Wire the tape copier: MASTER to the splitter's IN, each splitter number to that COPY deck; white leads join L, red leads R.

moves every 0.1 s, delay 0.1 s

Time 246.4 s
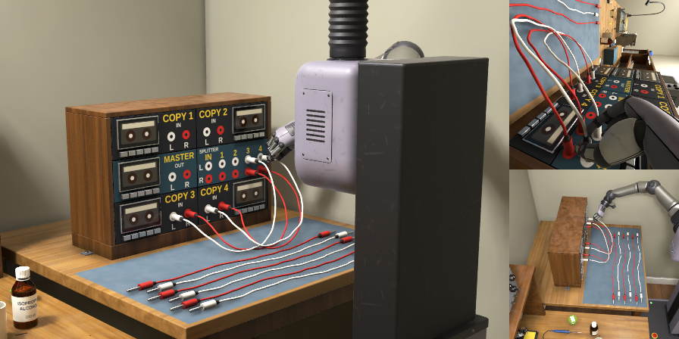C511 R505589739454575547428499431009t513524605i513555605m506536558r491535553e574524678

Rt500505500i500497500m499501504
R500499499i500496500
Rt500505500i500496500
Rt500505500i501495500
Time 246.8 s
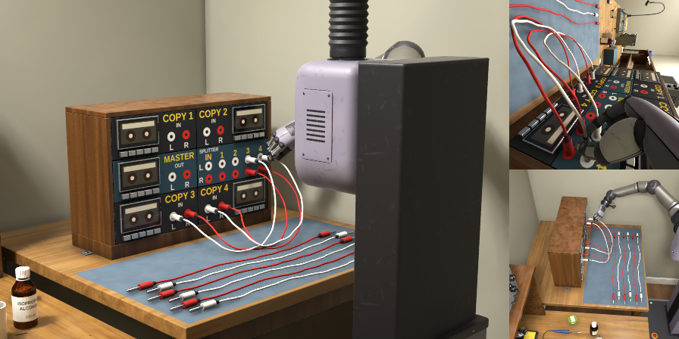C511 R506589739454575547428499431005t513527605i513553605m505536562r491534555e575524678

Rt500505500i501495500
R500499499t500505500i501495500
Rt499500500i500495500
Rt500507498i500494498m500500499
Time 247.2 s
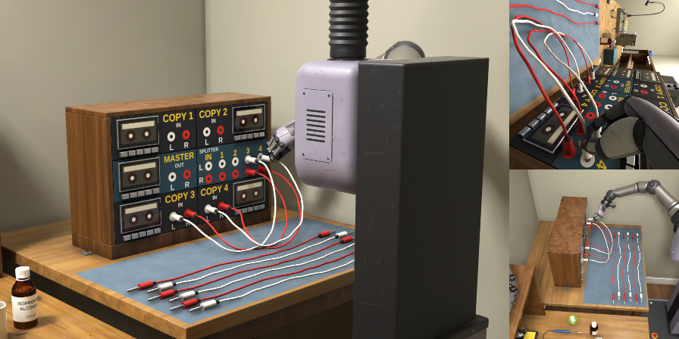C511 R506589739454575547428499431000t513531605i514548606m505537563r491534555e575524678

Rt501514494i502488494m500500497r500500498
Rt502523491i504481491
Rm500500497r500500497
Rt502520492m500500497
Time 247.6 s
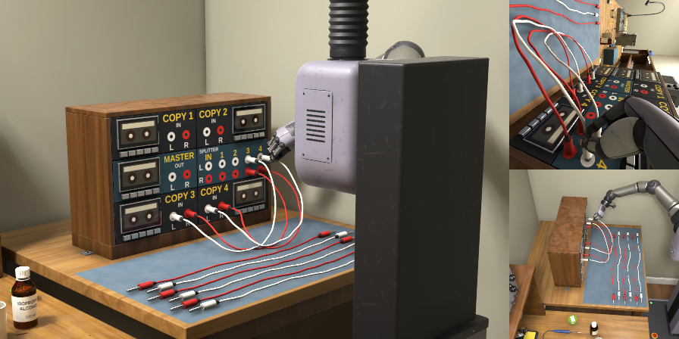C511 R506589739454575547428499431000t513533604i514547605m505537560r491534553e575524678

Rr500500498
Rt501515495i502486495m500500497r500500498
R498499500t501510497i502491497r500500498
R495499504m500500498r500500498
R491499508m500500498r500501498
R487499512t501513496i502488496m500500498r500501498
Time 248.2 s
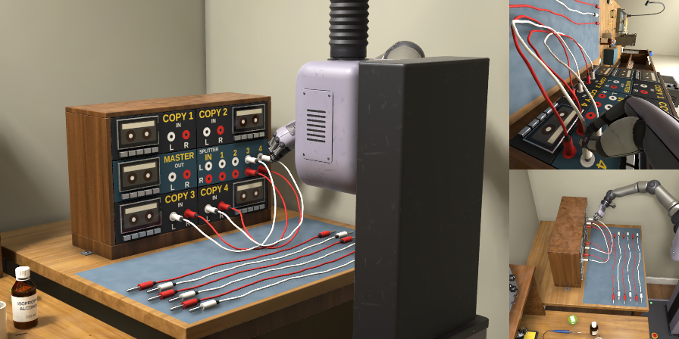C511 R506589739454575547428499431000t513533605i514547606m505537556r492534550e574524678

R485499514t500515495i501486495m500500498
R487499511t499516494i501485494r500501499
R489498509t499517493i502483493r500501499
Rt499519492i503482492r500501499
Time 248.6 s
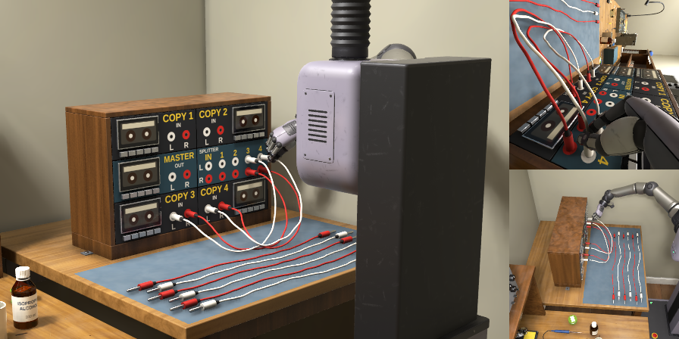C511 R504589742454576546428499430000t515534605i514546606m505537553r491535548e569526679

R494497505t499520491i503482491m500501499
Rt499520491
hold
R494496503
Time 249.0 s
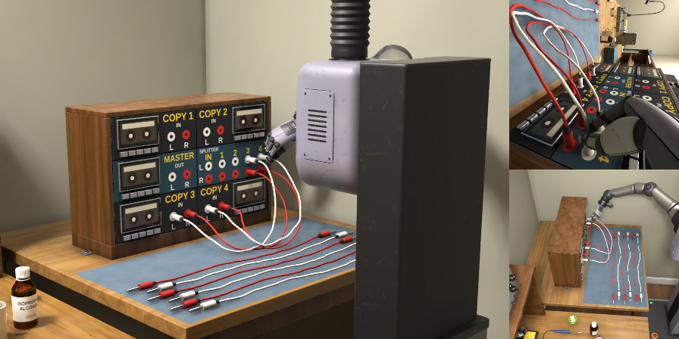C511 R503589743454576547428499431000t517535605i516544605m505538552r491536547e568526679

R493496504
R492495505
hold
hold
hold
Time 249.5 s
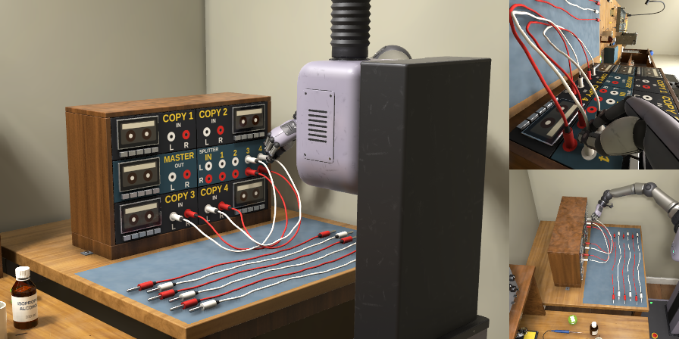C511 R503589743454576546428499430000t517536604i516544605m505538552r491536547e567527680

hold
R497497502t497516493i500484493m500499501
R500499499t496505497i499493497m500499504r500499503
R501499498t496493500i498505500m500500506r500500506
Rt496489500i498510500m500499508r500500506
R498496500t496489500i498511500m500499506r500499505
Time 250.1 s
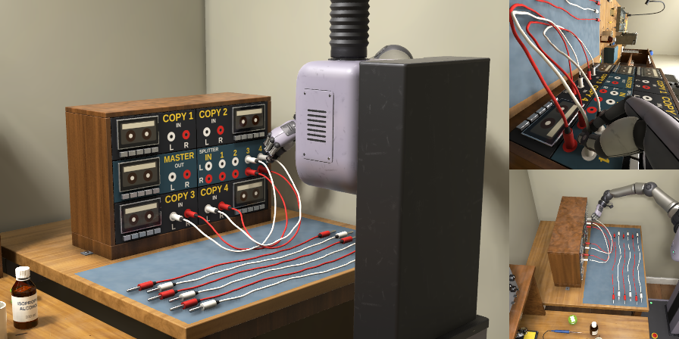C511 R503589742454575547428499431000t516533604i515545605m505537556r492535550e569526679

R496495501t496490500i497510500
R496496501t498496500i498504500r500499502
Rt500500501i499500500
Rt501502500i500498500
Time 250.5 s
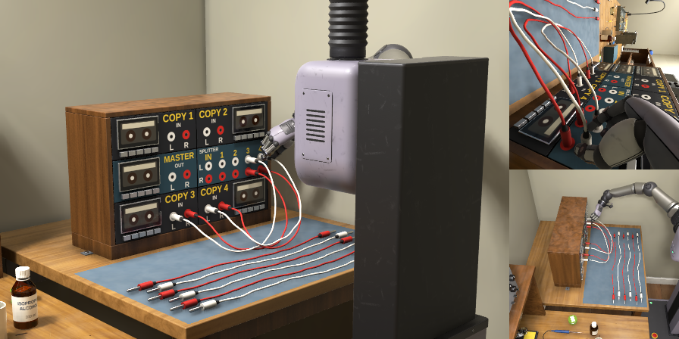C511 R502588743454575547428499431012t512522604i513557605m505536562r492534555e568526679

hold
hold
Rt500505500i500496500
hold
Rt500504500i500496500
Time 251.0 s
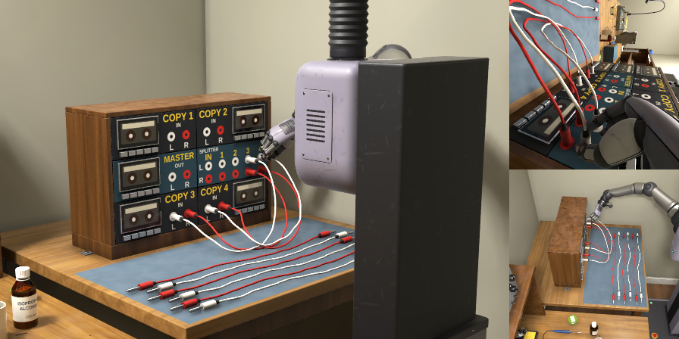C511 R502588743454575547428499431008t513525604i513555605m505536562r492534555e568526679

Rt500499500i500496500
Rt500499500i500496500
Rt501510497i501492497
Rt503529487i505475487m500500498r500500498
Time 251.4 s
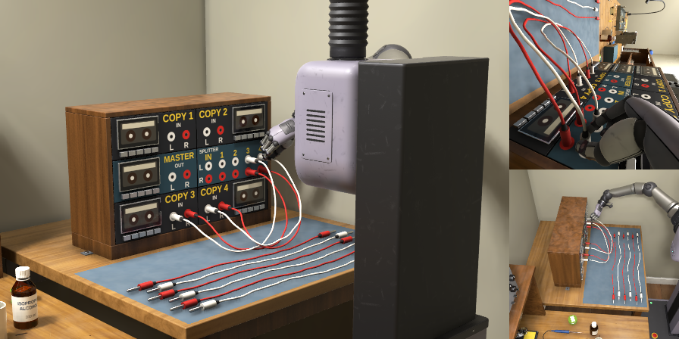C511 R502588743454575547428499431005t513526605i513550606m505536562r492534555e568526679

Rt506542473i509463472m500500497
R499498499t508544469i510461468r500500497
R496498501i510461468m500500497
R493498503r500500498
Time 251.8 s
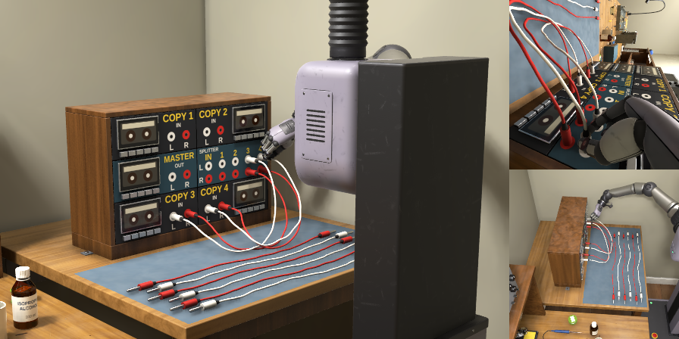C511 R502588743454575547428499431000t513530604i513550605m505536559r492534553e568526679

R491498505t507541470i510459467m500500497r500500498
R490498505r500500498
hold
R491499504t506540472m500500498r500500498
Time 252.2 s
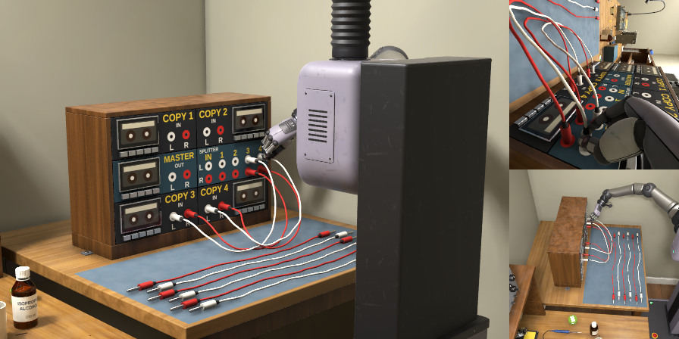C511 R502588744454576547428499431000t514532603i514551605m505536556r492534550e566527680

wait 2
Rm500501498r500501498
R493499502t503532481i507465478r500501499
R495499500t501512495i502486495m500500501r500500501
R498499498t500499500i500501500m500499501r500499501
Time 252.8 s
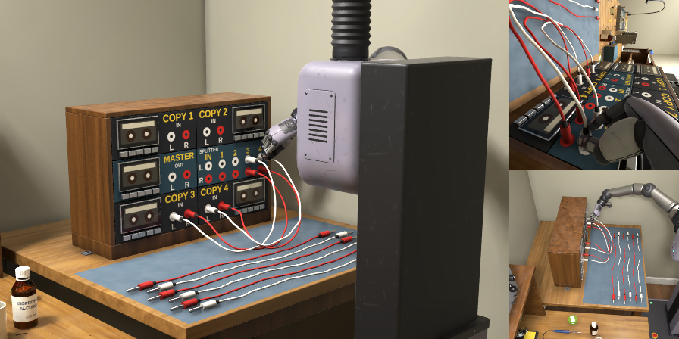C511 R501588744454575547428499431000t515531603i514551604m505537553r492535548e565527680

R499499497t500499500i500503500
R501498495t499499499i499504500
R506491490t500498499i500504500
R514483483500502500500t498493500i499505501m500500504r500500503
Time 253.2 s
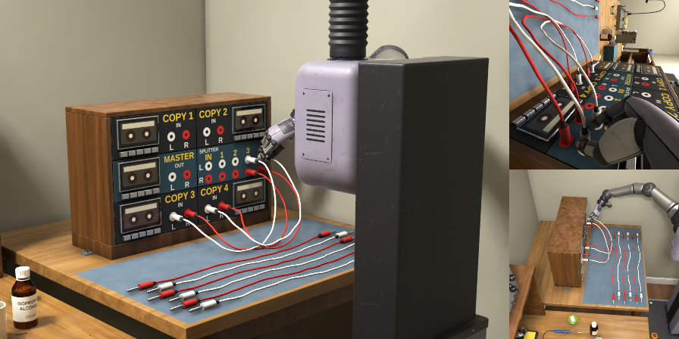C511 R501588744454575547428499431005t515527604i514553605m505536554r492534549e567526680

R525484473501511500500t498493501i499503501m500500505r500500505
R533492464501521500500t498495501m500500505
R535507458501531500500t499499501m500500504r500500504
R530519455501537501500m500500502
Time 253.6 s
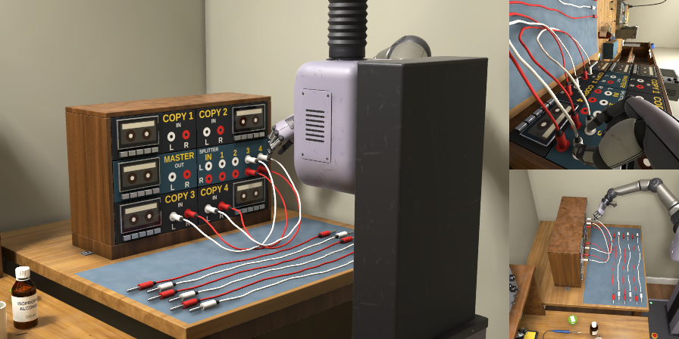C511 R508584738459575552422501438014t513520604i513558606m505536559r492534553e581520675

R525526456501540501500m500500502
R523529460501542501500
R524530465501543501500
R524531470501544500500
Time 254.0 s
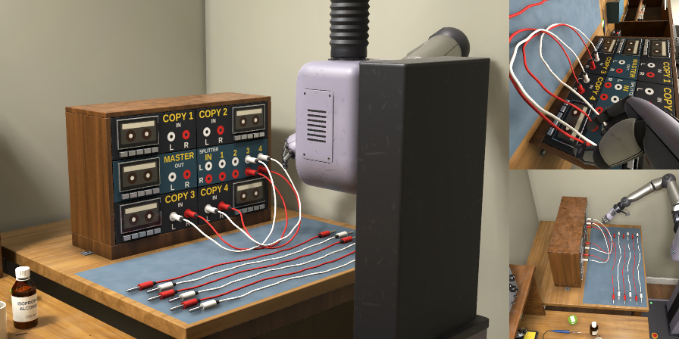C511 R518591725484574565403500475014t513521605i513558606m505536562r492534555e595516666

R522531475501544500500
R518531479501543499500e485516515
R515531482501543499500e480528520
R514533485501543499500
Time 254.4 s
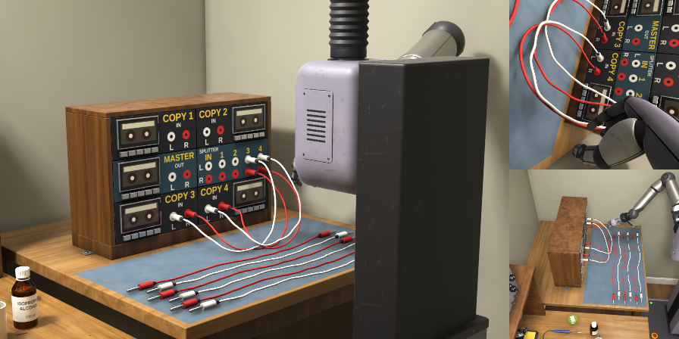C511 R526601717515574566403499522014t513521605i513558606m505536562r492534555e592514668

R514537489501542499500
R513543492501539499500
R511544496501528499500
R509540499
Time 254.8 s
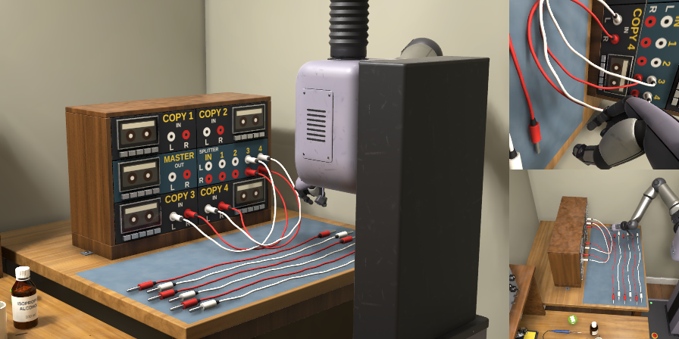C511 R531613713543573553423500564014t513521605i513558606m505536562r492534555e581523676

R506526501
R504513501
hold
hold
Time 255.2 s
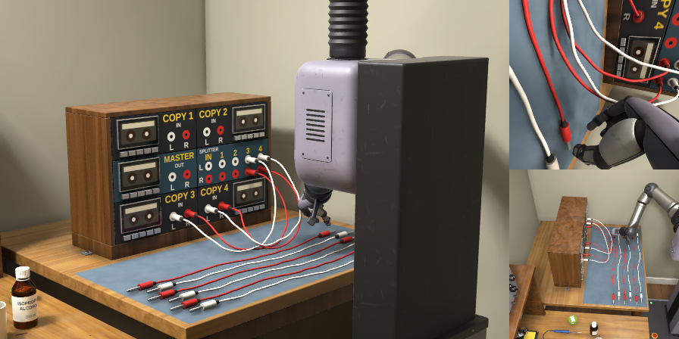C511 R534623713550573547432500574014t513521605i513558606m505536562r492534555e572529679

hold
R499509500500497500500
R499518502499495500500
R499524502e493516502
